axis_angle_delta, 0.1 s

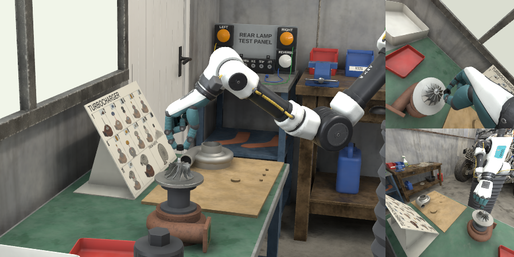R 583 -315 230, 0 0 -100, 87 -49 0, 3, tips 15 35 124, 15 61 125, 7 45 63, -10 42 56, -22 42 51. Base. Camera 1161 1075 655, -39 -89 -25, -92 40 2

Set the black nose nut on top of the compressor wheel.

position: 0.3 0.6 -0.2; gripper: 0.0; thumb: 0.1 1.4 -0.5; index: 0.2 -1.5 -0.5; middle: 0.0 0.0 0.0; ring: 0.0 0.0 0.0; little: 0.0 0.0 0.0
base: 0.0 0.0 0.0
